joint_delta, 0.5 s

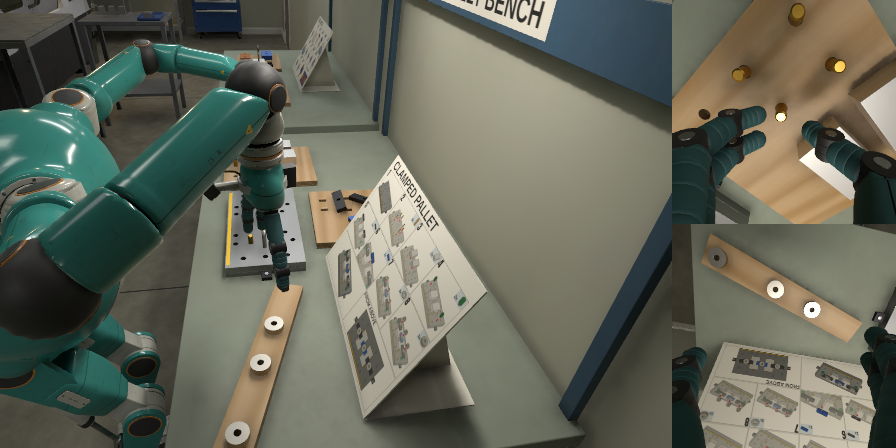R joints 120 110 -68 111 117 -111 -56, 361 -409 260, 0 0 -100, 0 100 0, 126, tips 0 -75 146, 12 74 147, -12 74 147. L joints 105 83 -81 96 -79 85 66, 521 342 73, -1 0 -100, 86 50 0, 29, tips 0 24 146, 12 -23 147, -12 -23 146. Torso joints 416. Base. Camera 235 -921 663, 35 75 -56, 92 -40 3

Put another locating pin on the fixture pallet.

Ri500500500m500500500 L470493493505482466504481t500490500i500511500m500509500
